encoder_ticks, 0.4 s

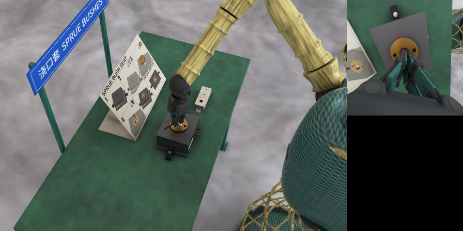R joints 132 22 34 114 -59 -46 4, 663 -100 142, 0 0 -100, -83 56 0, 4. Torso joints 654. Camera 392 901 1477, 17 -60 -78, -95 -31 2
3555,2296,2434,3349,1375,1520,2092,4,654

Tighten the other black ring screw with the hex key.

3518,2365,2513,3398,1282,1453,1588,0,654
